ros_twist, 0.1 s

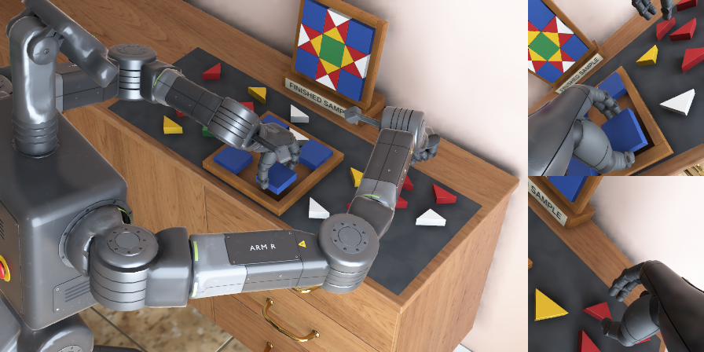R 713 -174 52, 0 0 -100, 92 40 0, 33, tips 15 23 124, 24 71 125, 6 71 125, -10 40 66, -21 39 60. L 504 -32 54, 0 0 -100, -98 -18 0, 54, tips 15 -11 125, 24 -80 125, 7 -80 125, -10 -42 58, -22 -41 52. Camera -265 -959 1292, 43 54 -72, 78 -63 0

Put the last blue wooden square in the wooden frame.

right_twist: {linear: {x: 0.001, y: 0.000, z: -0.037}, angular: {x: 0.00, y: 0.00, z: 0.00}}
right_gripper: {position: 0.033}
right_thumb: {thumb_x: 0.000, thumb_y: 0.000, thumb_z: 0.000}
right_index: {index_x: 0.000, index_y: 0.000, index_z: 0.000}
right_middle: {middle_x: 0.000, middle_y: 0.000, middle_z: 0.000}
right_ring: {ring_x: 0.000, ring_y: 0.000, ring_z: 0.000}
right_little: {little_x: 0.000, little_y: 0.000, little_z: 0.000}
left_twist: {linear: {x: 0.003, y: 0.003, z: -0.001}, angular: {x: 0.00, y: 0.00, z: 0.00}}
left_gripper: {position: 0.039}
left_thumb: {thumb_x: 0.000, thumb_y: 0.000, thumb_z: 0.000}
left_index: {index_x: 0.000, index_y: 0.000, index_z: 0.000}
left_middle: {middle_x: 0.000, middle_y: 0.000, middle_z: 0.000}
left_ring: {ring_x: 0.000, ring_y: 0.000, ring_z: 0.000}
left_little: {little_x: 0.000, little_y: 0.000, little_z: 0.000}
